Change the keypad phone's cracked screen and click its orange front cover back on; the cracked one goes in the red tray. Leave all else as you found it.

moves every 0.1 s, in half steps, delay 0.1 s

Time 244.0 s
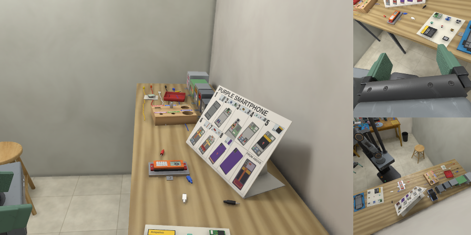C523 R435579346567540563567504426094e374515381

hold
B500500503
B500500509
B500500519
B500500529
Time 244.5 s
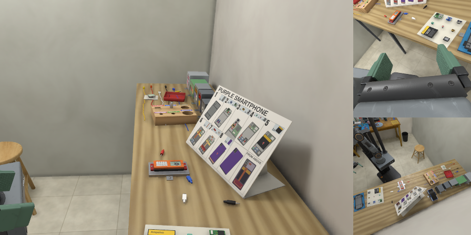C523 R437579348565540565569504428094e375515381

R501500502 B500500539
B500500547
B500500554
B500500560
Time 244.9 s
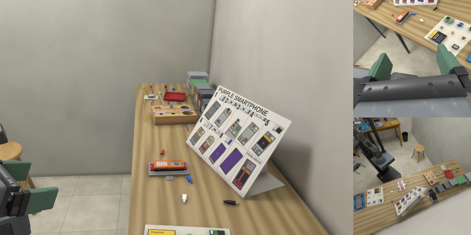C523 R441579360556540573578504438094e376515384

B500500567
B500500573
B500500576
B500500580
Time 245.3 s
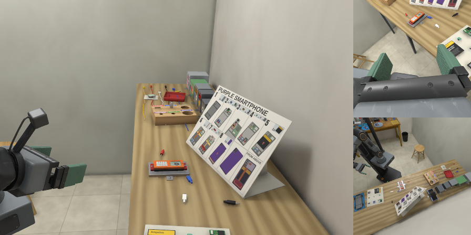C523 R446579379539540583589504456094e376515389

R501500502 B500500581
B500500582
B500500582
B500500582
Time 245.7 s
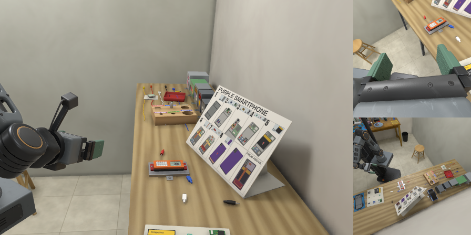C523 R446579401518540590598504479094e376515394

B500500579
B500500574
B500500570
B500500564
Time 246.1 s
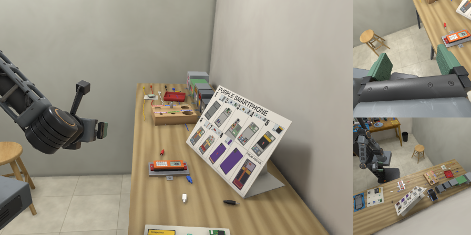C523 R441579422497540592600504501094e374515399

B500500558
B500500551
R501500497 B500500543
B500500534
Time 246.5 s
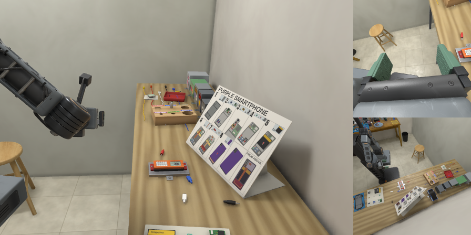C523 R435579435483540590598504517094e373515402

B500500524
B500500515
hold
B504500500
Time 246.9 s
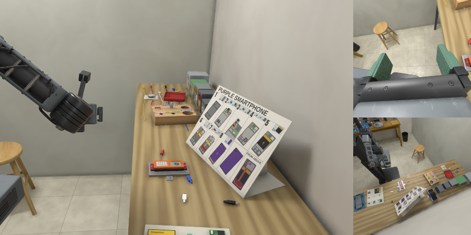C523 R433579439478540589597504522094e372515403

B511500496
B520500493
B529500491
B536500489
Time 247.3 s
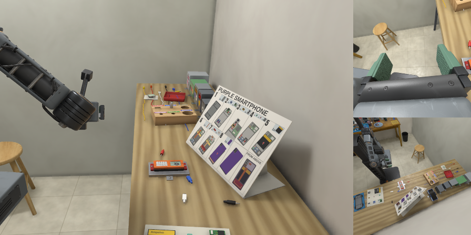C523 R433579445480540589598504520094e373515410

B543499487
R500500500 B549499484
B555499484
B560499484
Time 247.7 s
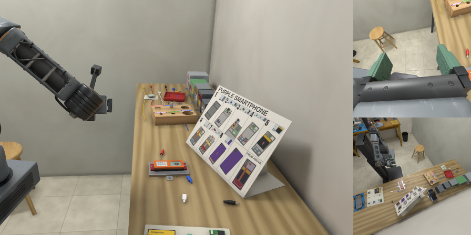C523 R437579462484540590599504516094e375515430

B564499482
B568499481
B570499480
B571499479
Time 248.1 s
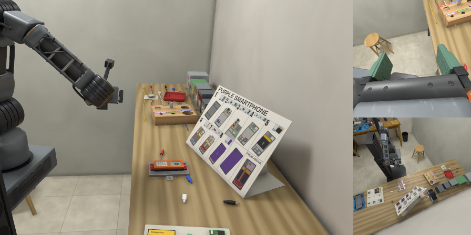C523 R442579486489540591599504510094e378515458

B571498479
B571498480
B569499482
B567499483
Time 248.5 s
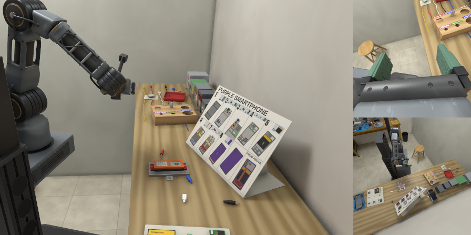C523 R450579511494540591600504504094e384515487

B562499482
B558499482
B552499485
B547499486
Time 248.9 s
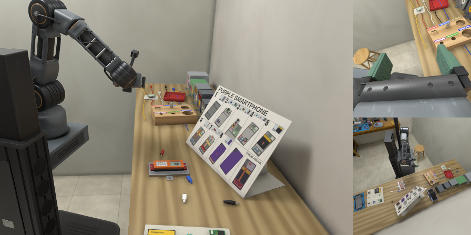C523 R457579531499540592600504499094e390515510

B540499489
B533500492
B525500494
B517500496
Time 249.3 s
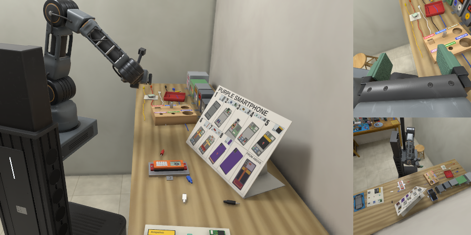C523 R462579544502540592600504496094e395515524

B508500496
hold
hold
hold
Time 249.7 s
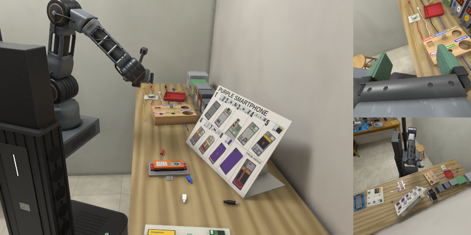C523 R463579544502540592600504496094e395515526

hold
R506500486498506501500
R514502470496514504500
R523502453492522506500
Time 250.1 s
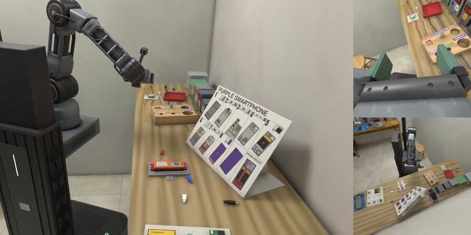C523 R464580541506542591599505491094e395515525

R529502438488528508500
R532504430488532508500
R534504429489534510500
R536504428487534511500
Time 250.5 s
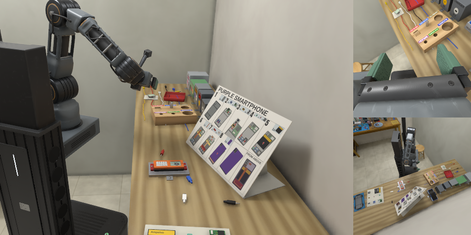C523 R471580527523549584594510468094e395515523

R535502427487534509500
R533504428487534509500
R533504428487536509500
R535504427488536508500
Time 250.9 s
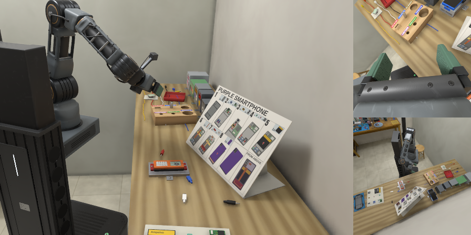C523 R478581511539559571582513444094e396516520

R534504425488534508500
R532504426487534511500
R532504426487534511500
R532504426487534509500
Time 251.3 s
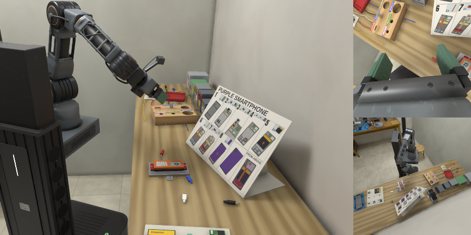C523 R485582495551568554564512424094e398517517

R532504426487534509500
R532502426487534509500
R531502424487534509500
R531504424487534509500
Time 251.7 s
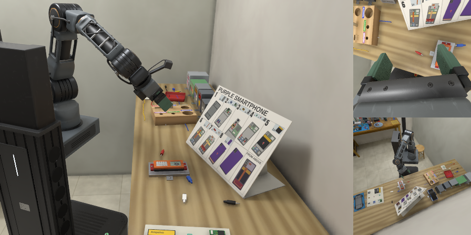C523 R492582478557575533542508410094e402519513

R530504427487534511500
R529502428489532510500
R527502433488530508500
R521502447489524505500
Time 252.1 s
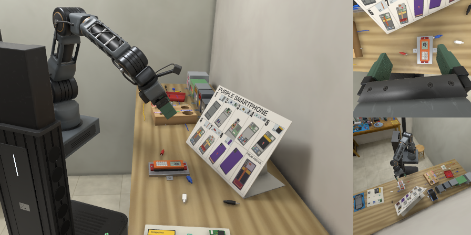C523 R498583462557581513519503402094e407522509

R514502466493518504500
R507500483
hold
R500500500
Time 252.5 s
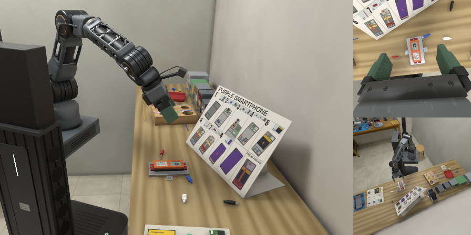C523 R500583457556583506511500401094e409523507

hold
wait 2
R501518502500500500469
R501538502
R504562503
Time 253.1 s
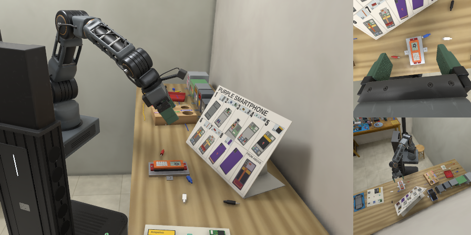C523 R500587458556583506511500401094e409524507

R504580504
R504594504
R504596504498498501500
R503592505
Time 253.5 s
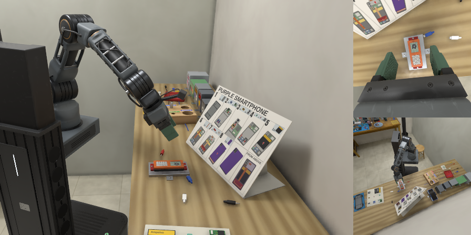C523 R501606458556583506511500401063e414527503

R503586505
R502564504
R503544501
R501522502
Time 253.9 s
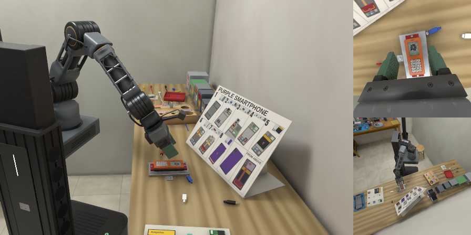C523 R502620459556583506512500401063e419532500

hold
hold
hold
R499514498500500500490
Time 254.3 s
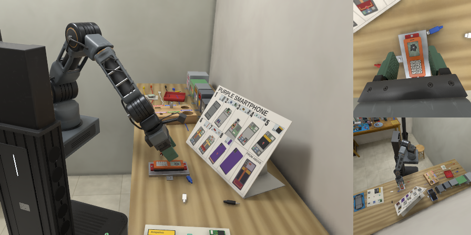C523 R502621459556583506512500401063e419532500

R499528498
R499534498
R500532500
R498528501
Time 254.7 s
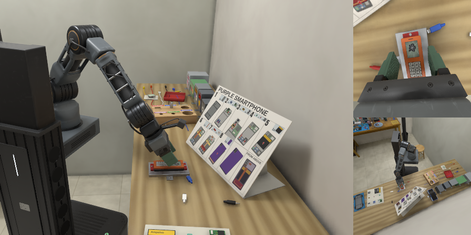C523 R501627459556583506512500401053e421535498

R500522500
R500510500
hold
hold
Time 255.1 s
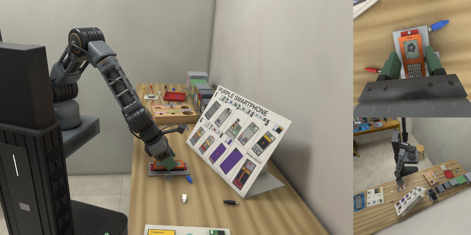C523 R501630459556583506512500401053e422536497

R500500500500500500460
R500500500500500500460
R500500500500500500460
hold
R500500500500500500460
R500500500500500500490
